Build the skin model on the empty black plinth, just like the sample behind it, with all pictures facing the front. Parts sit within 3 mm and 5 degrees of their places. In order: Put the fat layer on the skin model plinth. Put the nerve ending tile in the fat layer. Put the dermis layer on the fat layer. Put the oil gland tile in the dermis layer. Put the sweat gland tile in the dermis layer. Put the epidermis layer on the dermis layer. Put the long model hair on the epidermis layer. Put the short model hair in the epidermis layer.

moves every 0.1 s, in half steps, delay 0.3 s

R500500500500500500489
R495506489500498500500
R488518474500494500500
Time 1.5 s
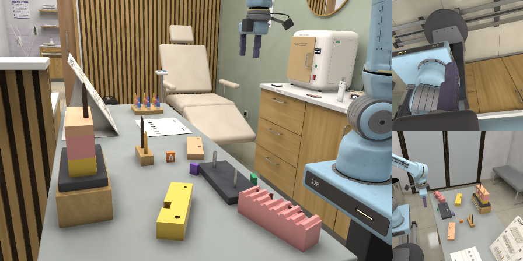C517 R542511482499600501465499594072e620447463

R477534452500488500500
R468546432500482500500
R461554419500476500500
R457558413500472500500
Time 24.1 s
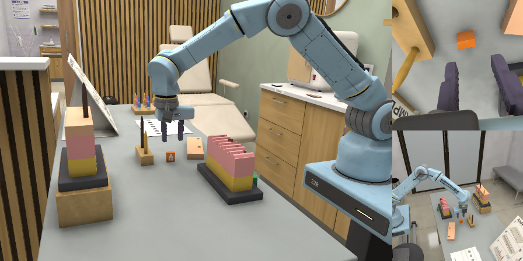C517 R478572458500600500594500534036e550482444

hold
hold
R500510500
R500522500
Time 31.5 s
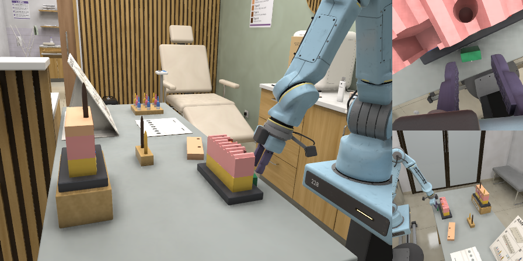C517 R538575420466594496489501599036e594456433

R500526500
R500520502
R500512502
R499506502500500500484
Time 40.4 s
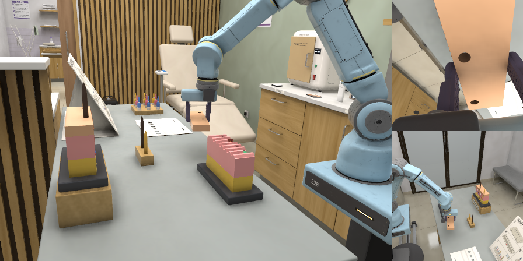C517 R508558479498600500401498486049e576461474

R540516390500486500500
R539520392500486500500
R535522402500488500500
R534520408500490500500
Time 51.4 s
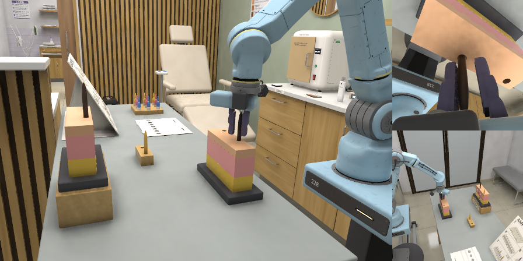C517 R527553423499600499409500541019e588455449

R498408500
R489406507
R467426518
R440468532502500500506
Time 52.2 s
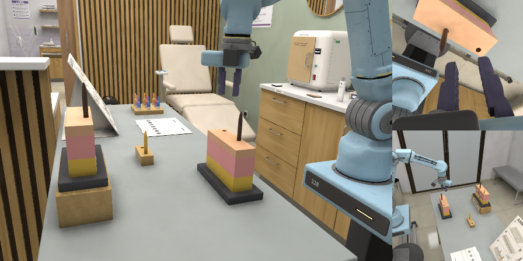C517 R518531427499600500409499541025e594452452

R404556553
R403556551
R403554551
R407554550
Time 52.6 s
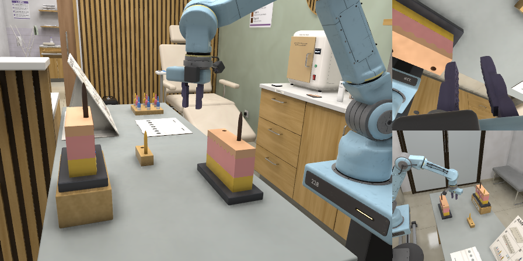C517 R497542439499600500409499541025e575461453

R414550547
R429542537
R445532527
R467518516
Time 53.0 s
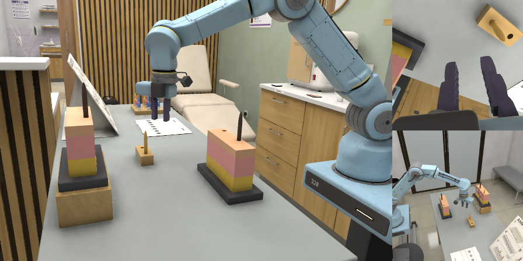C517 R476554450499600500409500542025e556475456

R487506507
hold
hold
R500522500
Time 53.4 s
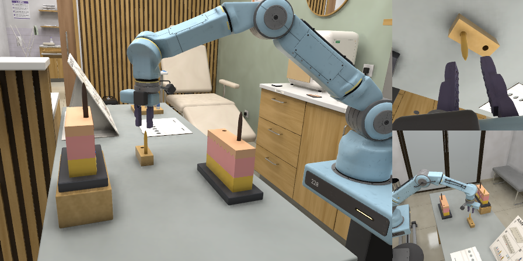C517 R466560455499600500409499542025e545486459

R500544500
R500552500
R500548502
R499530502
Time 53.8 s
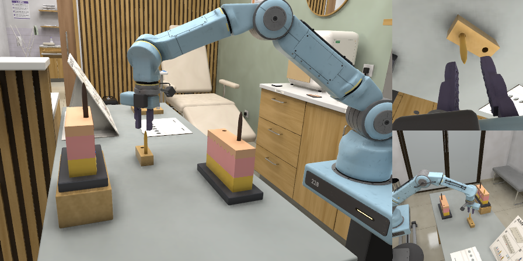C517 R466563455499600500409499542025e545487459

R497514503
hold
hold
R500500500500500500483
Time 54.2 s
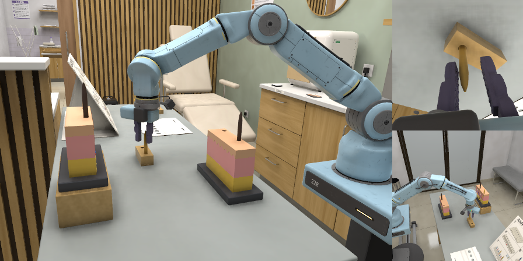C517 R466571455499600500409499542025e542490459

hold
hold
hold
R500500500500500500497
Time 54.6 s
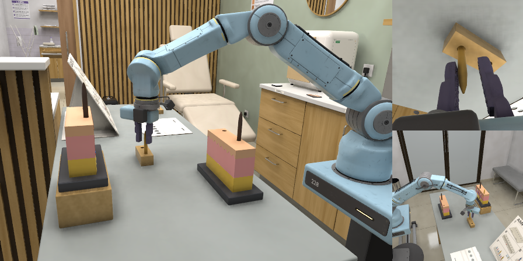C517 R466571455499600500409499542018e542490460

hold
R500496498500500500497
R500480498
R500458500
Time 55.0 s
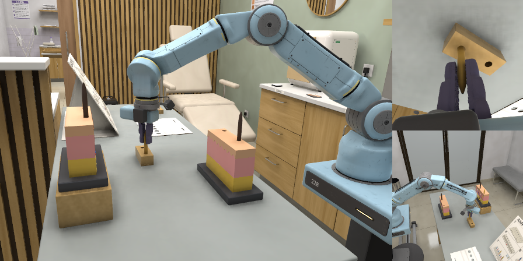C517 R466571455499600500409499542009e542490460

R500430500
R506412499
R533416492
R564430485
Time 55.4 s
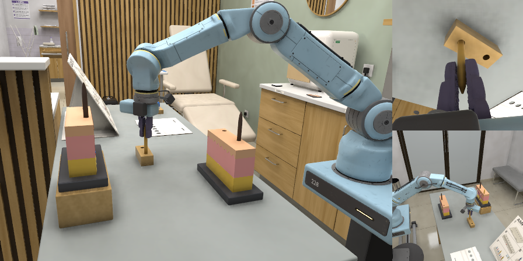C517 R466565455499600500409499542009e543489459

R587448478
R597462475
R601468475
R605468474
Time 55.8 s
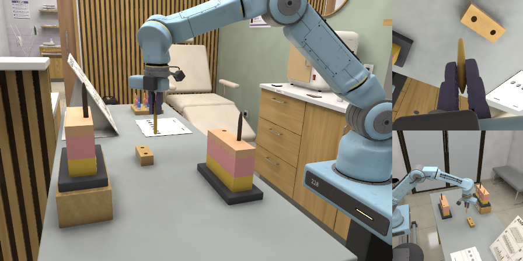C517 R475548453498600500409499542009e552478459

R605468474
R603470474
R595478476
R581490479
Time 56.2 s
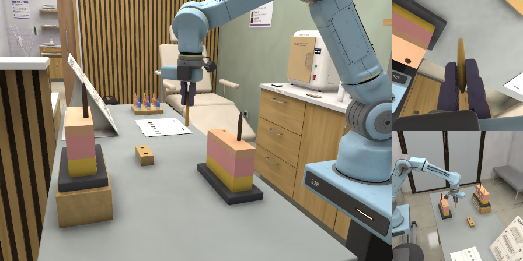C517 R497541447498600500409499542009e572462457

R556510485
R529522493
R510518498
R504506499
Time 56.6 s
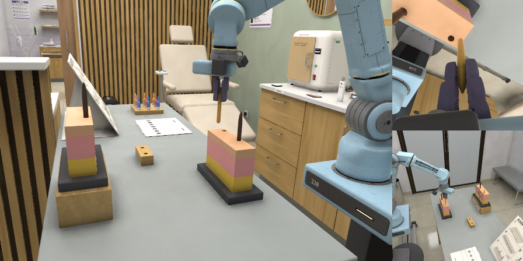C517 R517537443498600500409498542009e590453457

hold
hold
R500504500
R500506500500500498500
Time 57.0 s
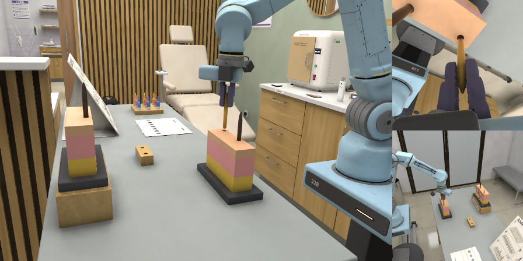C517 R519540442499600500409499541009e592453456

R500506500
R500506500
R500510500
R498512500
R500514500
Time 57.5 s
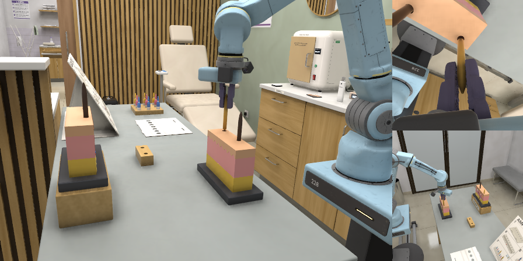C517 R519541442500600500409500541009e591453456

R502518500
R500524500
R498528500
R500538500
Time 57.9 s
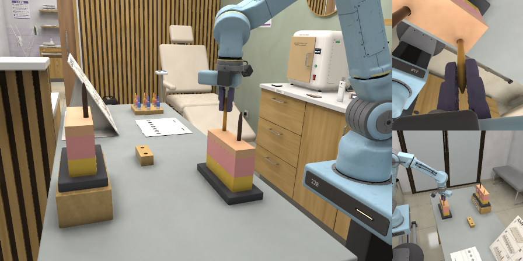C517 R519544442500600500409500541009e590453456

R502546500
R500536500
R500518500
hold
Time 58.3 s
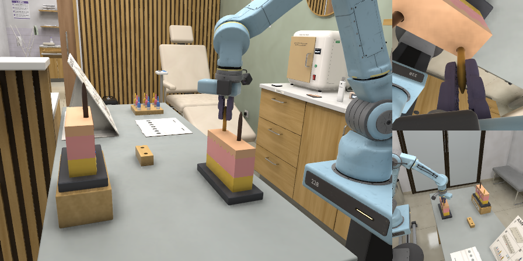C517 R519550442500600500409500541009e587455456

R500502500
hold
hold
R500500500500500500510
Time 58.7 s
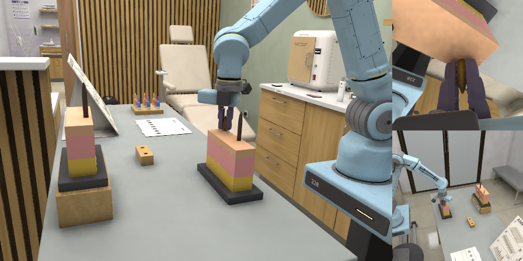C517 R519555442500600500409500541009e584456455

hold
hold
hold
R502500500
R503500497
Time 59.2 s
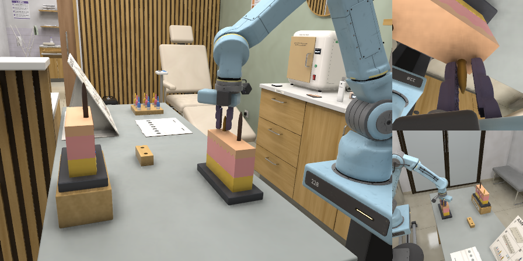C517 R519555442500600500409500541019e584456456

R503490497
R502472500
R502448500
R502424500
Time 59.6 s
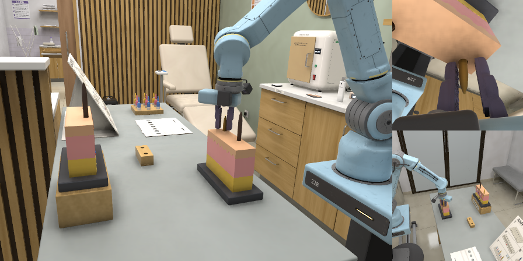C517 R520555442500600500409500541019e584456455

R517420512500500500540
R543434535500500500540
R561452550500500500540
R565466551500500500540
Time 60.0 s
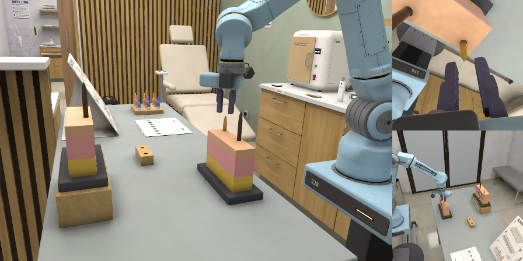C517 R521542442499600500409500541019e590453456

R557478544500500500530
R540486532
R523492519
R510496508
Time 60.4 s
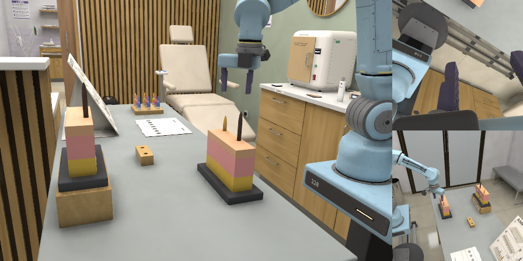C517 R533532452499600500409499542063e606449459

hold
hold
hold
hold
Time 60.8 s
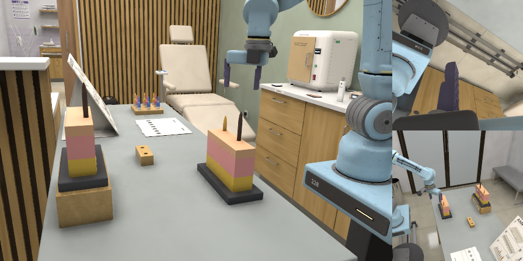C517 R538531456499600500409499541072e613447460

hold
hold
hold
hold
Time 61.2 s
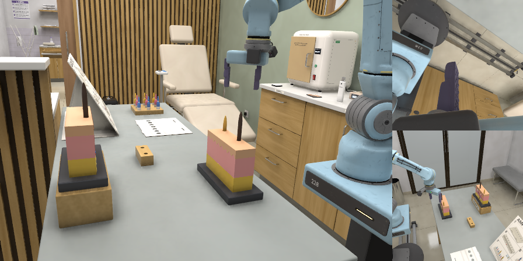C517 R538531456499600500409499541072e613447460

hold
hold
hold
hold
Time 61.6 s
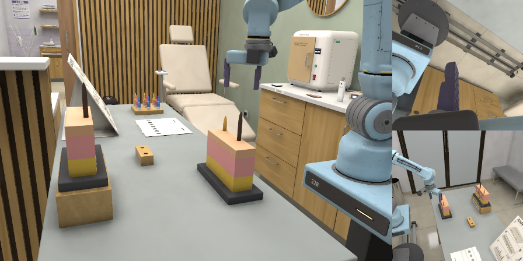C517 R538531456499600500409499541072e613447460

done
